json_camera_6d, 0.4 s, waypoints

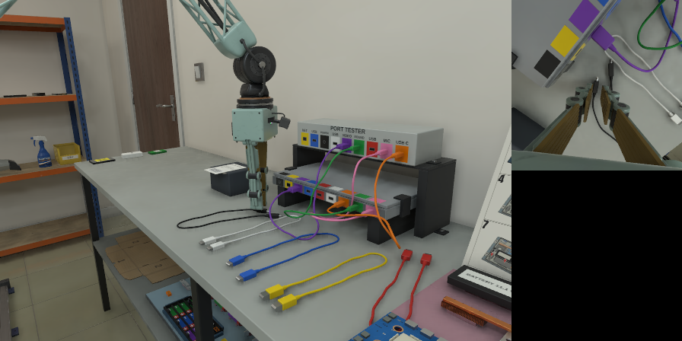R 7 75 930, 3 97 25, -35 24 -91, 19. Camera 343, -4 -97 -25
{"arm": {"position": [0.007, 0.075, 0.930], "rotation": [0.938, 0.056, -0.343, -0.346, 0.244, -0.906], "gripper": 0.019}}

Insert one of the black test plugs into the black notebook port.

{"arm": {"position": [0.007, 0.082, 0.936], "rotation": [0.927, 0.062, -0.371, -0.374, 0.246, -0.894], "gripper": 0.019}}
